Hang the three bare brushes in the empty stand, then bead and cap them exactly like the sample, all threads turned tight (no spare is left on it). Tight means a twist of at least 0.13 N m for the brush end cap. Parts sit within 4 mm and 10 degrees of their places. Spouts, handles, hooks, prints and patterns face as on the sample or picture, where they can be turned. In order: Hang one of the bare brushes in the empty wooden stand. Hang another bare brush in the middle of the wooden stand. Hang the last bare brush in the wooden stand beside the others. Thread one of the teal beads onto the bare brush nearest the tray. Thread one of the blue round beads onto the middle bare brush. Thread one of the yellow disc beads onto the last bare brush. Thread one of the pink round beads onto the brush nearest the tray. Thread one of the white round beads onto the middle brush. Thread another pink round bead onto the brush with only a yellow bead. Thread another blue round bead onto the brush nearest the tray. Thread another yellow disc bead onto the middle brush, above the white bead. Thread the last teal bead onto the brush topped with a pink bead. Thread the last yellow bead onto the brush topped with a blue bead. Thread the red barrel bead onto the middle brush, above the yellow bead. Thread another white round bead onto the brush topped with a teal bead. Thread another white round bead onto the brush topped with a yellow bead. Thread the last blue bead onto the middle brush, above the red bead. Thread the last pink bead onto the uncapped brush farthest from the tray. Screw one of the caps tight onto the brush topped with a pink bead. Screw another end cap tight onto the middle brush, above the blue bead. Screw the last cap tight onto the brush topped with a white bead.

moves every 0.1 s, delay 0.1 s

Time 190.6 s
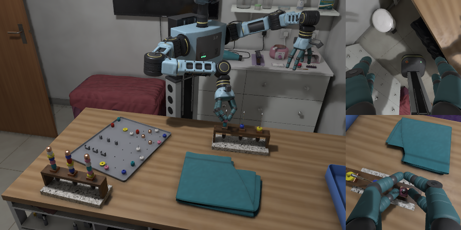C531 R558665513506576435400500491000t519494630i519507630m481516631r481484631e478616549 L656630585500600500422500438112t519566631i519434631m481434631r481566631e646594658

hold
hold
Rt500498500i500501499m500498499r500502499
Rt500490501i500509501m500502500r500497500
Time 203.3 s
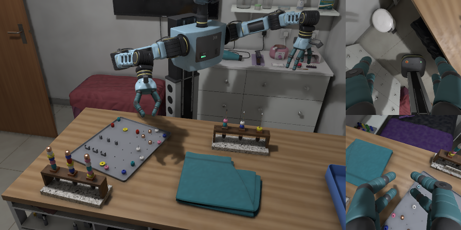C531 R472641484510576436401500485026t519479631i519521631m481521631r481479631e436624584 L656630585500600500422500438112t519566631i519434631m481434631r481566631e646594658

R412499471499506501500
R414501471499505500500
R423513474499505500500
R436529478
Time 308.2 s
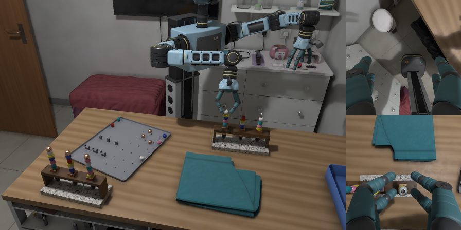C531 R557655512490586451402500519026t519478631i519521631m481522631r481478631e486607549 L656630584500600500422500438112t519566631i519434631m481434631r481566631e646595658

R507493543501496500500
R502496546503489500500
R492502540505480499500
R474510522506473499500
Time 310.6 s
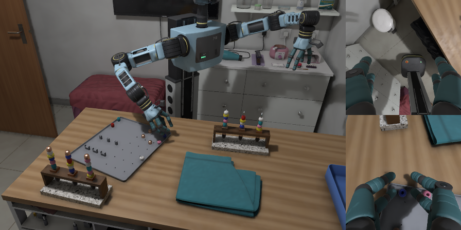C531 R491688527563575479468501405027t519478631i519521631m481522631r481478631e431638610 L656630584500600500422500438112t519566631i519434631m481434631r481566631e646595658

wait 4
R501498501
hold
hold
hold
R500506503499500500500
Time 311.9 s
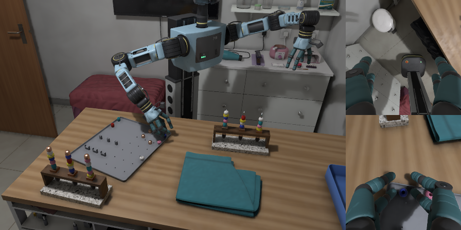C531 R492693527562575479468500405027t519478631i519521631m481522631r481478631e431639610 L656630585500600500422500438112t519566631i519434631m481434631r481566631e646595658

hold
hold
hold
hold
Rt500504500i500496500m500496500r500505500
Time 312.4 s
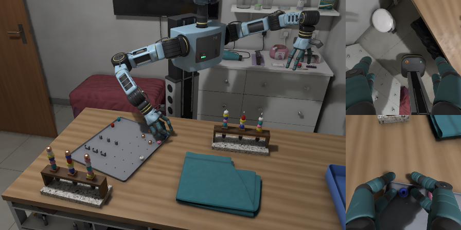C531 R492695527562575479468500405027t519478631i519521631m481522631r481478631e431639610 L656630584500600500422500438112t519566631i519434631m481434631r481566631e646595658

hold
Rm500496500r500505500
Rt500504500i500496500m500496500r500505500
Rm500496500r500505500
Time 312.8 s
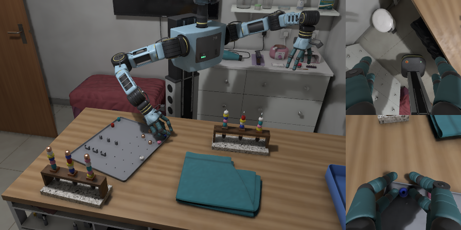C531 R492695527562575479468500405019t519482631i519517631m481518631r481483631e431639610 L656630584500600500422500438112t519566631i519434631m481434631r481566631e646595658

Rt500504500i500496500m500496500r500505500
Rt500504501i500496501m500501500r500499500
Rt500504501i500496501r500499500
Rt500504500i500496500
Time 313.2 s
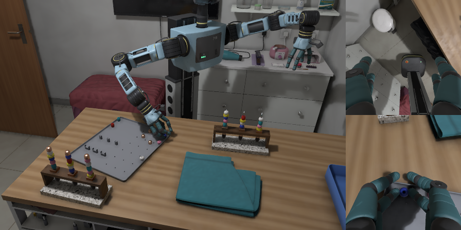C531 R492695527562575479468500405009t519488631i519512631m481518631r481484632e431639610 L656630585500600500422500438112t519566631i519434631m481434631r481566631e646595658

Rt500506500i500495500
R501492501t500506500i500494500e500501501
R502483501500501501500t500505500i500495500e500500501
R511472499502505502500t500502499i500497499m500496499r500505499
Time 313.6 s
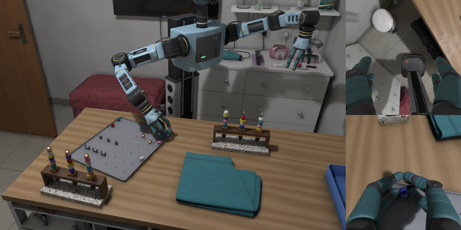C531 R492694527562575479468500405000t519493631i519508631m481518631r481484632e431639610 L656630584500600500422500438112t519566631i519434631m481434631r481566631e646595658

R523463497504511504500t500505497i500492496m500490497r500511496
R540458493506520506500t500504498i500494497m500493498r500508498
R555454490506527507500i500495498m500496499e502475459
R565452488506532508500t500503499r500501500e509476442
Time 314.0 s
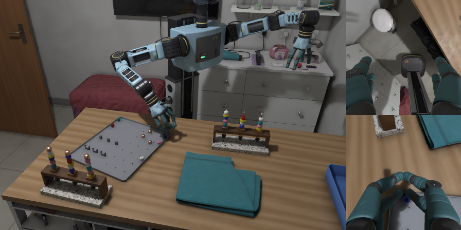C531 R499683525555580475456502410000t519494631i519507631m481511629r481492629e430635607 L656630585500600500422500438112t519566631i519434631m481434631r481566631e646595658

R570451488505534507500e518479430
R571450487503536506500
R570450487501537504500
R570450487499537503500
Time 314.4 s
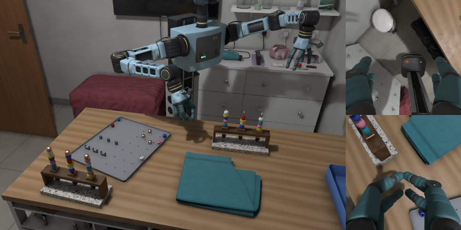C531 R522667520534586462424501435000t519494631i519507631m481511629r481493629e438625580 L656630584500600500422500438112t519566631i519434631m481434631r481566631e646595658

R571450487497537502500i500496498
R572451488495536502500
R573453488493536501500
R575459488491536500500t500502499
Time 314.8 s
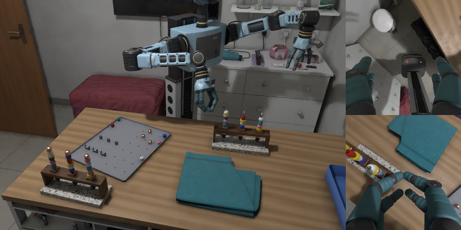C531 R541654516516586451407498464000t519494631i519507631m481511629r481493629e454615562 L656630584500600500422500438112t519566631i519434631m481434631r481566631e646595658

R577468488489535498500
R574482489489532497500
R568495490489528497500
R553503493490522497500
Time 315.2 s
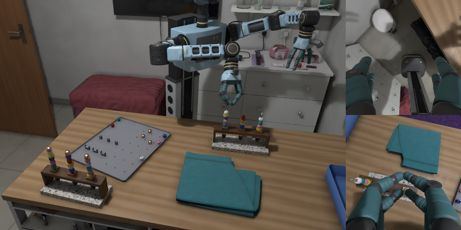C531 R566644510495580440400497505000t519494631i519507631m481511629r481493629e492604549 L656630585500600500422500438112t519566631i519434631m481434631r481566631e646595658

R537507495492516498500
R520505497
hold
R502501500
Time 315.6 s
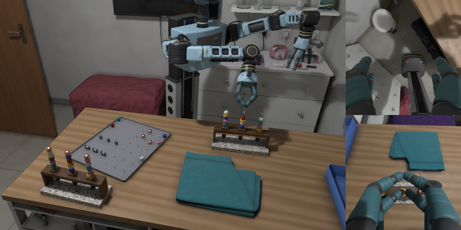C531 R576646509487576436402499519000t519494631i519507631m481511629r481493629e506604549 L656630585500600500422500438112t519566631i519434631m481434631r481566631e646595658

hold
hold
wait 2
Ri500497498
R498500500
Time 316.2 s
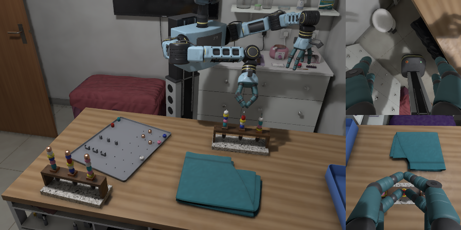C531 R576646509487575436402499519000t519494631i519507631m481511629r481493629e506604549 L656630585500600500422500438112t519566631i519434631m481434631r481566631e646595658

Rt500502499
hold
R499500501
hold
Rt500500501i500499501m500499502r500501502
hold
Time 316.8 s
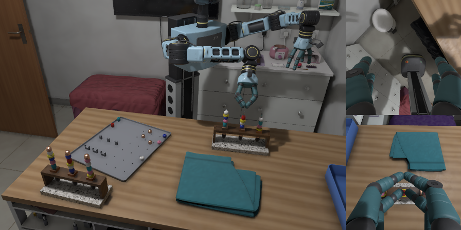C531 R575646509487576436402499519000t519494631i519508631m481511630r481493630e506604549 L656630585500600500422500438112t519566631i519434631m481434631r481566631e646595658

R499498501t500490500i500509500m500505501r500492501
R499491501t500483499i500515499m500511500r500486500
R496485501t500486499r500487500
R479486501502495500500t500492500i500508500m500507500
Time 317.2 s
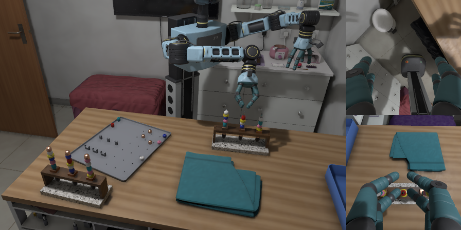C531 R575645508487576436402499519019t519482631i519517631m481516631r481484631e506604549 L656630585500600500422500438112t519566631i519434631m481434631r481566631e646595658

R458492500504488500500t500498500
R435503499506481501500
R419513499507477501500
R411520501507474501500t500501500
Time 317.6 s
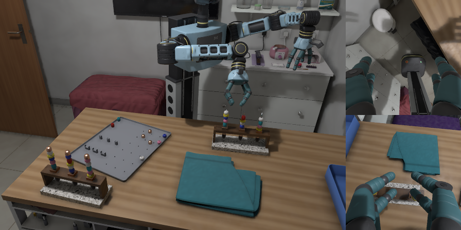C531 R560644508497579438400498503028t519478631i519522631m481521631r481479631e485605549 L656630585500600500422500438112t519566631i519434631m481434631r481566631e646595658

R408523505507473500500
R408524511506472500500
R409524518504472500500
R411525525502472499500e417549587
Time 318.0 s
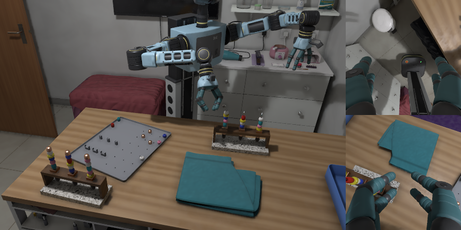C531 R535650509513582444403499477027t519479631i519522631m481521631r481479631e459613558 L656630584500600500422500438112t519566631i519434631m481434631r481566631e646595658

R412525530501472499500e433552597
R415528535500472498500
R421533536499471497500
R433543532497471496500e483536596
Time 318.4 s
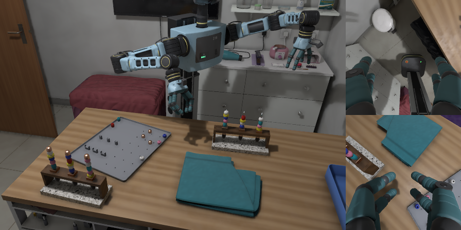C531 R505660519532582453416501445027t519479631i519522631m481521631r481479631e432632595 L656630585500600500422500438112t519566631i519434631m481434631r481566631e646595658

R447553525496472496500e494528577
R466562517495474496500
R481564509494477496500e500505527
R491555505495482497500e498494509
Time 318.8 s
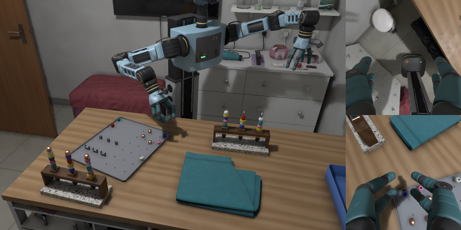C531 R492678525549578461436502423027t519479631i519522631m481521631r481479631e431639615 L656630585500600500422500438112t519566631i519434631m481434631r481566631e645595658

R495541503496488498500e497488500
R497523502e497490498
R498511502e498492497
Re499497499
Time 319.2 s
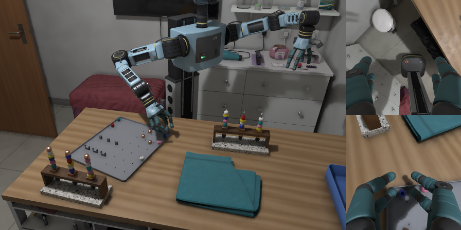C531 R491688525554576463444500417027t519479631i519522631m481521631r481479631e430636615 L656630584500600500422500438112t519566631i519434631m481434631r481566631e646595658

R500501502500499500500
hold
hold
hold
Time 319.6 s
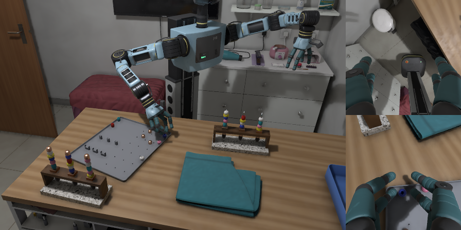C531 R491688526555576464445500417027t519479631i519522631m481521631r481479631e430636615 L656630584500600500422500438112t519566631i519434631m481434631r481566631e645595658

R501505502
R501511503e499496498
R500516504e498490495
R500517503e498490494
R500513502
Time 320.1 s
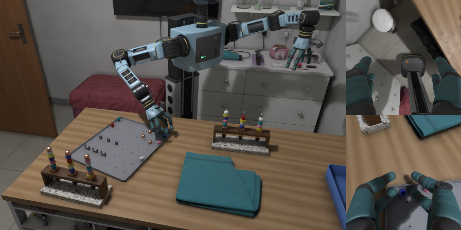C531 R491691526555576464445500417027t519479631i519522631m481521631r481479631e430635614 L656630584500600500422500438112t519566631i519434631m481434631r481566631e646595658

hold
hold
hold
R500500502
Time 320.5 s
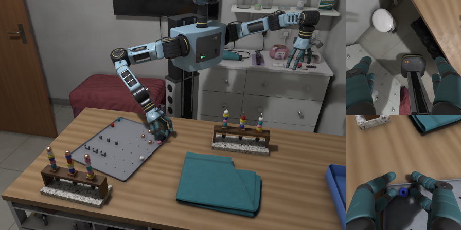C531 R491695526555576464445500417027t519479631i519522631m481521631r481479631e430634613 L656630585500600500422500438112t519566631i519434631m481434631r481566631e646595658

hold
Rt500505500i500495500m500496500r500505500
R500499501
Rt500505500i500495500m500496500r500505500
Rt500505500i500495500m500496500r500505500
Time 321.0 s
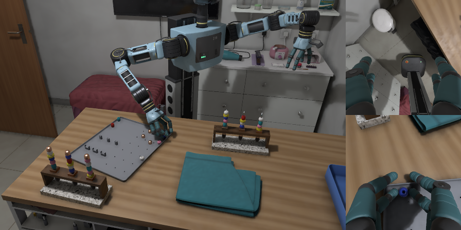C531 R491695526555576464445500417019t519483631i519518631m481518631r481483631e430634613 L656630584500600500422500438112t519566631i519434631m481434631r481566631e646595658

Rt500505500i500495500m500496500r500505500
Rt500505500i500495500m500501500r500501500
Rt500505500i500495500m500501500
Rt500505500i500495500
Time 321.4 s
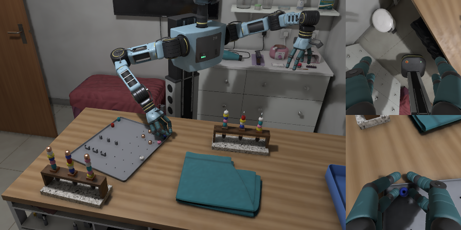C531 R491695526555576464445500417006t519490631i519512631m481518631r481484632e430634613 L656630584500600500422500438112t519566631i519434631m481434631r481566631e646595658

Rt500505500i500495500
Rt500505500i500495500
R500498501i500495500
R500492501t500502499i500496498m500495499r500506498
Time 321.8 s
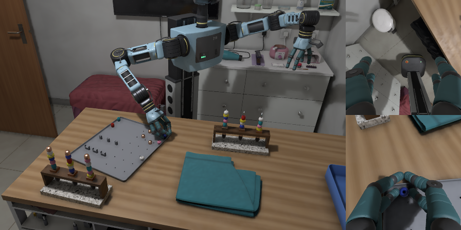C531 R491695526555576464445500417000t519494631i519508632m481518631r481484631e430634613 L656630584500600500422500438112t519566631i519434631m481434631r481566631e646595658

R502485501t500502498i500496497m500494498
R509474500501504501500r500506498
R520466498502508502500e498487490
R537459494504515503500e499486475
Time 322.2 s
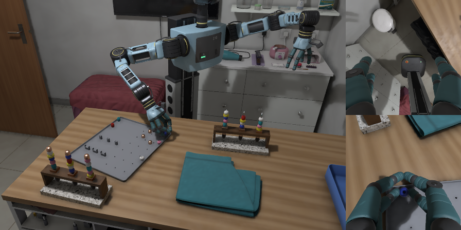C531 R492690526554576463443500418000t519494630i519507630m481517631r481486631e429632613 L656630584500600500422500438112t519566631i519434631m481434631r481566631e646595658

R552455491505521504500e503486456
R564452488505526504500e510487436
R569450487504529504500e521488420
R572449486502531503500
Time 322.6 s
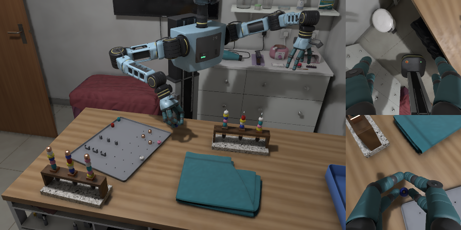C531 R508677523541581458427502431000t519494630i519507630m481517631r481486631e430628602 L656630585500600500422500438112t519566631i519434631m481434631r481566631e645595658

R572448487501531503500
R573448487499532502500
R573448487498531501500
R575449488496531500500
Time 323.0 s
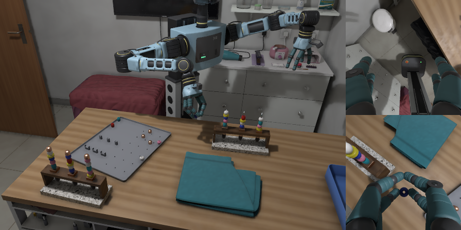C531 R532659517520583448407499463000t519494630i519507630m481517631r481486631e448619567 L656630584500600500422500438112t519566631i519434631m481434631r481566631e646595658

R576452488495530500500
R578460488494530500500e603462454
R579469489493529499500e608469468
R574483490492527499500e601477482
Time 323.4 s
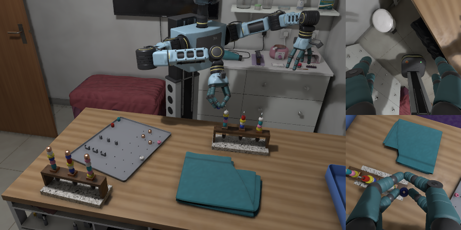C531 R555646512501581441400498495000t519494630i519507630m481517631r481486631e479608550 L656630584500600500422500438112t519566631i519434631m481434631r481566631e646595658

R565495491492523499500
R549503493493517499500
R534506495495512499500
R519505498
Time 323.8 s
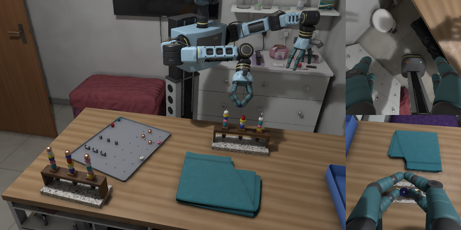C531 R573645509488576437401499517000t519494630i519507630m481517631r481486631e503605548 L656630585500600500422500438112t519566631i519434631m481434631r481566631e646595658

R508504499498503499500
hold
hold
hold
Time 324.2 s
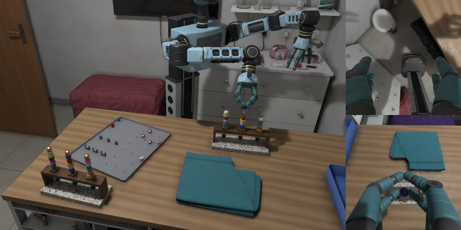C531 R575646509487576436402500520000t519494630i519507630m481517631r481486631e506605549 L656630585500600500422500438112t519566631i519434631m481434631r481566631e646595658

hold
R501503501
R501508501
R501513501
R500516501
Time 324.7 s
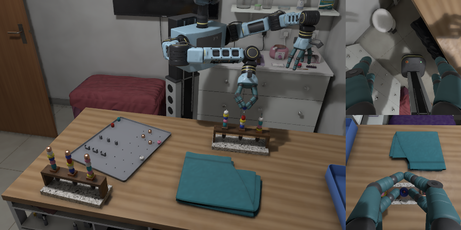C531 R576647509487576436402500519000t519494630i519507630m481517631r481486631e506606549 L656630585500600500422500438112t519566631i519434631m481434631r481566631e646595658

R500517501
R500517501
R499513501
hold
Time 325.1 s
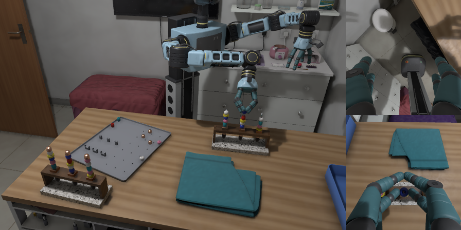C531 R576652509487575436402500519000t519494630i519507630m481517631r481486631e506608548 L656630585500600500422500438112t519566631i519434631m481434631r481566631e646595658

hold
hold
hold
hold
Rt500500499i500498499m500496499r500504499
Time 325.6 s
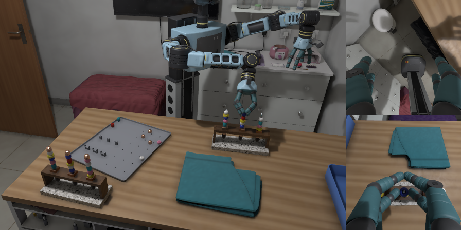C531 R576654509487575436402500519000t519494630i519507630m481517631r481486631e506608548 L656630585500600500422500438112t519566631i519434631m481434631r481566631e646595658

Rt500494500i500504500m500500499r500500499
Rt500487501i500511501m500504500r500495500
Rt500486501i500514501m500505500r500493500
hold
R500499503i500506500
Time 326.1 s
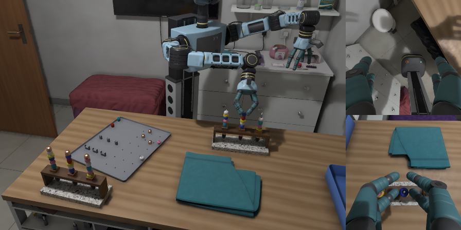C531 R576654509487576436402500519017t519483631i519516631m481519631r481482631e506608548 L656630585500600500422500438112t519566631i519434631m481434631r481566631e646595658

R501498509
R502496518500499500500
R499494531501497500500
R491493542503494501500
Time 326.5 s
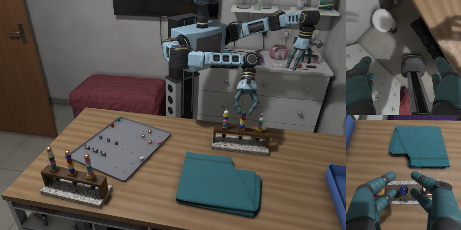C531 R576654512487575436402500519027t519479631i519522631m481522631r481478631e506608548 L656630585500600500422500438112t519566631i519434631m481434631r481566631e646595658

R468494540506486503500
R442496531510478505500
R421502519512471505500
R410509510514468505500
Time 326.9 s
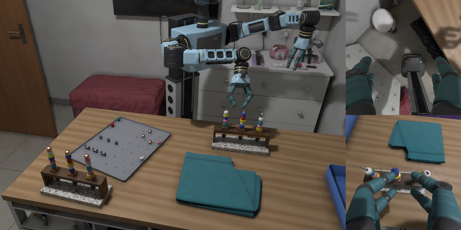C531 R567652523495579439400496503027t519479631i519522631m481522631r481478631e488608548 L656630585500600500422500438112t519566631i519434631m481434631r481566631e646595658

R408517503513466504500
R410523497511465503500
R412530492509465502500
R414533488507465501500
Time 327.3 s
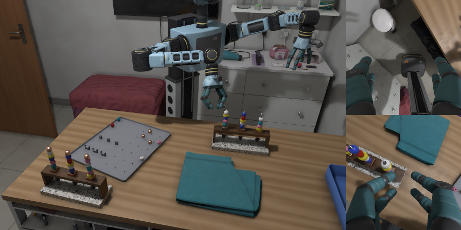C531 R542657523510586450405494471027t519479631i519522631m481522631r481478631e461615557 L656630584500600500422500438112t519566631i519434631m481434631r481566631e646595658

R415535486505465500500e436528579
R415536484503465498500e453524574
R415536483501465497500e467521565
R417537483500466496500e480517549
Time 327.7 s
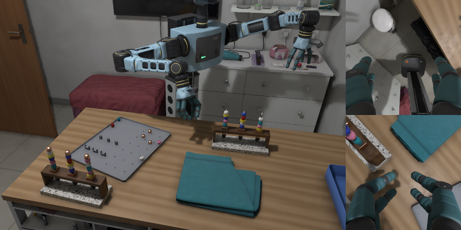C531 R516668519526589464423497437027t519479631i519522631m481522631r481478631e438624581 L656630585500600500422500438112t519566631i519434631m481434631r481566631e646595658

R426540485498469495500e488513535
R438542488498474496500e495510518
R458538493498482497500
R475531496
